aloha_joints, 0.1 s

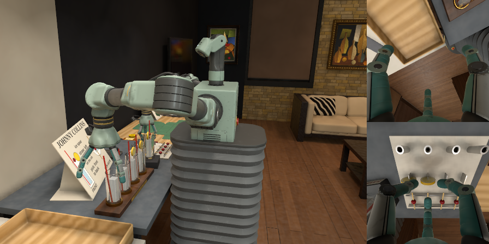R joints 99 61 -120 92 -109 80 -53, 482 -421 96, -1 0 -100, -50 -86 0, 46, tips 0 -31 146, 27 15 146, -26 15 146. L joints 1 110 0 124 -102 96 -87, 320 438 272, 0 0 -100, 0 -100 0, 142, tips 0 82 147, 71 -41 147, -71 -41 147. Torso joints 437. Base. Camera -93 1225 670, 20 -94 -26, -98 -21 1
[0.025, 1.917, 0.003, 2.159, -1.774, 1.682, -1.522, 1.00, 0.000, 0.082, 0.147, 0.071, -0.041, 0.147, -0.071, -0.041, 0.147, 1.729, 1.061, -2.103, 1.611, -1.895, 1.391, -0.924, 0.32, 0.000, -0.031, 0.146, 0.027, 0.015, 0.146, -0.026, 0.015, 0.146, 0.437, 0.000, 0.000, 0.000]

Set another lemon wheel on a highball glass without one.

[0.024, 1.917, 0.003, 2.159, -1.774, 1.682, -1.522, 1.00, 0.000, 0.082, 0.147, 0.071, -0.041, 0.147, -0.071, -0.041, 0.147, 1.720, 1.058, -2.102, 1.611, -1.896, 1.382, -0.917, 0.27, 0.000, -0.027, 0.146, 0.023, 0.013, 0.146, -0.022, 0.013, 0.146, 0.437, 0.000, 0.000, 0.000]
